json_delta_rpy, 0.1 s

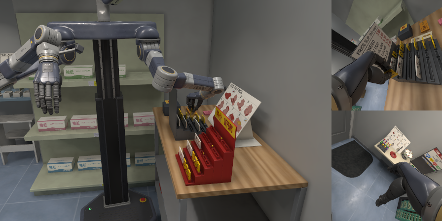R 532 -192 414, 0 0 -100, 100 0 0, 96, tips 15 -12 123, 21 106 124, 4 106 125, -13 107 122, -28 104 102. L 145 446 198, -20 -16 -97, 90 35 -25, 1, tips 15 -38 124, 24 -54 125, 6 -54 125, -10 -42 56, -22 -42 51. Base. Camera 1415 -48 700, -91 24 -35, 25 97 1

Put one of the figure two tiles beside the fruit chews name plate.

{"left": {"position": {"x": 18.3, "y": -3.7, "z": 0.4}, "rotation": {"roll": 0.3, "pitch": -0.5, "yaw": -6.0}, "grip": 0.00}}
